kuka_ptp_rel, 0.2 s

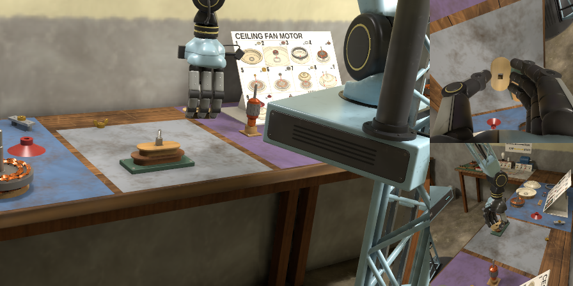R joints 33 28 42 134 144 -31 74, 512 30 132, -1 1 -100, -81 59 2, 37, tips 0 -33 176, 30 26 178, 0 27 178, -30 26 178. Torso joints 522. Camera -452 1152 540, 59 -74 -32, -76 -65 10

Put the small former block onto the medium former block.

PTP_REL {A1 -4.84, A2 1.61, A3 1.87, A4 -1.50, A5 -1.57, A6 -1.87, A7 -0.90}
GRIP(22.7)
